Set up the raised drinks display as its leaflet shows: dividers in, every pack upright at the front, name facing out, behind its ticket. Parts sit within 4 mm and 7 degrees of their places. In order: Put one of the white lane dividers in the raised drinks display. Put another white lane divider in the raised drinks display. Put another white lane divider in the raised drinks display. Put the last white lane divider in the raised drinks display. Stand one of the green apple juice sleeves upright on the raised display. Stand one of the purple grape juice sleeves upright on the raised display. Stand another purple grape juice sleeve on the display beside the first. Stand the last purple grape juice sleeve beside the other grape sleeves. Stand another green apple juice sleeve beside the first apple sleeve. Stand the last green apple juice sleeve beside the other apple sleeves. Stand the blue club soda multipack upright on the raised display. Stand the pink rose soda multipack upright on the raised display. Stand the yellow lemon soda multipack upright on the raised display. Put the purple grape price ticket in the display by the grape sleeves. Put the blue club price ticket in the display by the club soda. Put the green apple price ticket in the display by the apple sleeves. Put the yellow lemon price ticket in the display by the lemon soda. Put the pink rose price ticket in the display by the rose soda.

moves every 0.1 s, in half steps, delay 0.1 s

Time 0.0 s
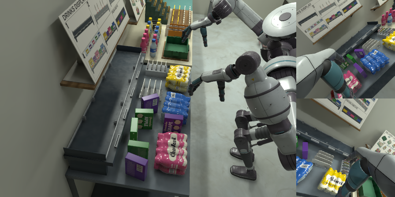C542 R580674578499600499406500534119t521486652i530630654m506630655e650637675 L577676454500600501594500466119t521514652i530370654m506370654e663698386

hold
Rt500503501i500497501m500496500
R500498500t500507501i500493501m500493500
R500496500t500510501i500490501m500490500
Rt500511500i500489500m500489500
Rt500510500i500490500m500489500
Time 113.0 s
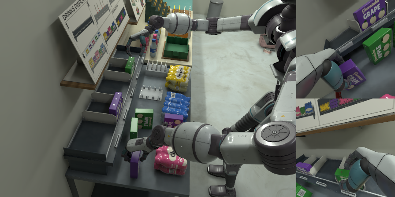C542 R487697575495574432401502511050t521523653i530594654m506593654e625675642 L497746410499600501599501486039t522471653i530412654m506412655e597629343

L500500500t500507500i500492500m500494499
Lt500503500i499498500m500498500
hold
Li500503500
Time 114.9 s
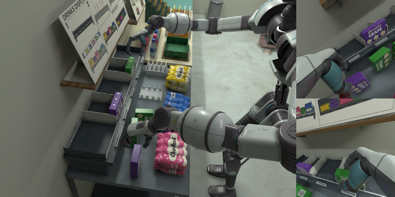C542 R487696575494574432401502511050t521523653i530594654m506593654e625675642 L497716410499600502599501486053t522479653i530406654m506405655e607620338

hold
hold
hold
hold
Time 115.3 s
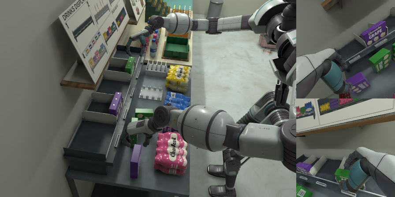C542 R487696575495574433401502511050t521523653i530594654m506593654e625675642 L497716410499600502599501486053t522479653i530406654m506405655e607619337

hold
L500500503497500500500
L499500506494502499500
L497500509493504500500e491508504
L496500512491506501500e491514504
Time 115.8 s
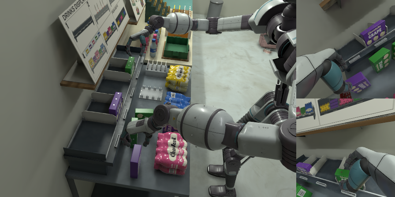C542 R487696575495574433401502511050t521523653i530594654m506593654e625675642 L497716411499600499599501485053t522479653i530406654m506405655e606620338

L496500512487506502500e487514506
L495494513485506503500e484510509
L495498518484506501500e481516511
L495500518482508503500e482520510
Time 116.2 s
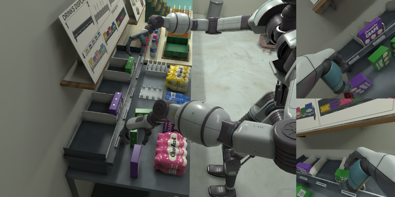C542 R487697575495574433401503510050t521523653i530594654m506593654e625675642 L496716414498599489598500480053t522479653i530406654m506405655e603623340

L492494520481508504500e480524514
L495494521481506504500e479526515
L495492521481506504500e479528515
L494492519481506504500e482532513
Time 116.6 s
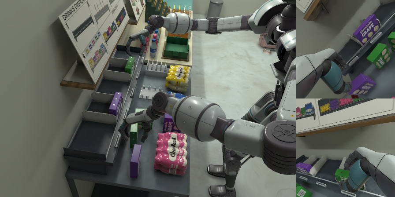C542 R487697575495574433401502510050t521523653i530594654m506593654e625675642 L495714417494597475597499475053t522479653i530406654m506405655e598628343

L494490519479504505500e481538515
L495488518479502505500e483538517
L497488517481502504500e484540516
L499486513482502505500e489542515
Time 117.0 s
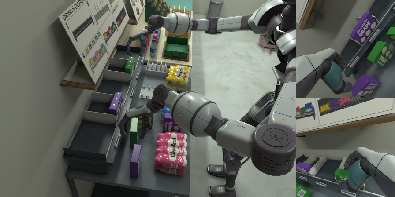C542 R487696575495574433401502511050t521523653i530594654m506593654e625675642 L493711421490592462596499473053t522479653i530406654m506405655e595636346

L501488509482500505500e492544513
L502484506483496507500e491544516
L504488502483496504500e494546516
L506488501485494503500e496544515
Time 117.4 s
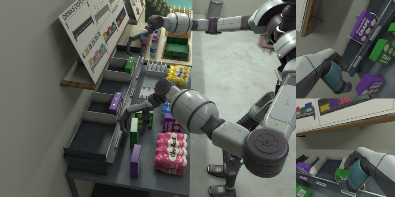C542 R487696575495574433401502511050t521523653i530594654m506593654e625675642 L494708421487586451597500474053t522479653i530406654m506405655e594646349

L506488498488494504500e499542513
L508490494488494504500e501542512
L509490491490492502500e502538510
L509490489490492502500e502534510
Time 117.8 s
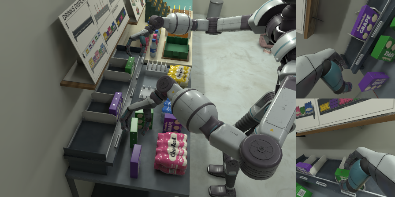C542 R487696575495574433401502511050t521523653i530594654m506593654e625675642 L495705420488582444598500479053t522479653i530406654m506405655e594654351

L509492489491492501500e504530509
L510496490493494500500e503526508
L507494493494494502500e503520508
L508498494496494501500e502518506
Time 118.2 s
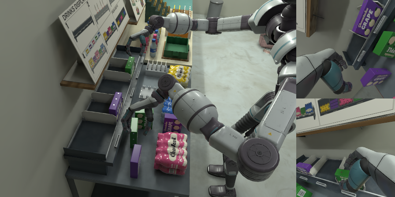C542 R487697575495574433401502511050t521523653i530594654m506593654e625675642 L497704417490579439599500484053t522479653i530406654m506405655e595660353

L504496495e501510504
L503500498e501506502
hold
L500500500
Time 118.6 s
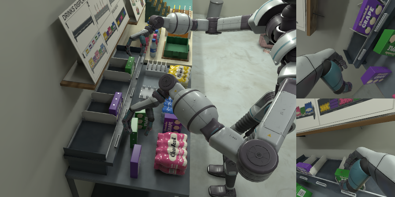C542 R487696575495574432401502511050t521523653i530594654m506593654e625675642 L498703417491578438599500486053t522479653i530406654m506405655e595661353

hold
hold
L500520500
L502542499
L502562499
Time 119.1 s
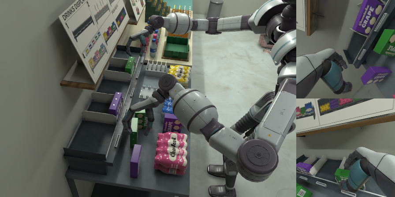C542 R487696575495574433401502511050t521523653i530594654m506593654e625675642 L498706417491578438599500486053t522479653i530406654m506405655e596663353

L500572500
L501576502
L503572500
L502556499e503514505
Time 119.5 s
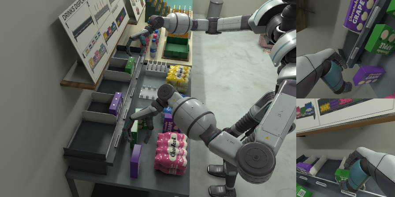C542 R487696575495574433401502511050t521523653i530594654m506593654e625675642 L498721417491578438599500486053t522479653i530406654m506405655e598669355

L502542499500500500500
L500520500
hold
L500502500
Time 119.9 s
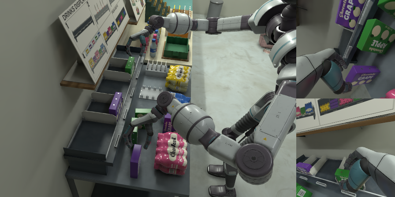C542 R487696575495574433401502511050t521523653i530594654m506593654e625675642 L498728417491578438599500486053t522479653i530406654m506405655e598670355

hold
hold
hold
L498516504
